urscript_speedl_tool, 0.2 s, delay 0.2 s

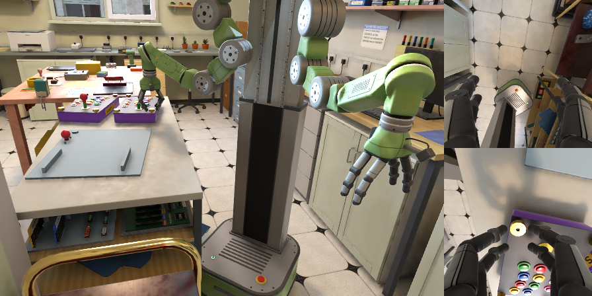R -322 418 1384, -4 99 13, -95 0 -31, 34, tips 18 -25 146, 18 25 147, -18 25 146, -18 -25 147. L 366 356 588, 0 100 0, -93 0 -37, 126, tips 18 74 147, 18 -74 147, -18 -74 147, -18 74 147. Base. Camera 494, 1 41 91, 100 -3 0

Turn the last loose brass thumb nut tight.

speedl(in_tool([0.006, 0.041, 0.000, -0.30, 0.00, -2.19]), a=5) # right
rq_move(187) # right
set_thumb([0.000, 0.000, 0.000]) # right
set_index([0.000, 0.000, 0.000]) # right
set_middle([0.000, 0.000, 0.000]) # right
set_ring([0.000, 0.000, 0.000]) # right
speedl(in_tool([0.000, 0.000, 0.000, 0.00, 0.00, 0.00]), a=5) # left
rq_move(0) # left
set_thumb([0.000, 0.000, 0.000]) # left
set_index([0.000, 0.000, 0.000]) # left
set_middle([0.000, 0.000, 0.000]) # left
set_ring([0.000, 0.000, 0.000]) # left
set_base([0.000, 0.000, 0.00])
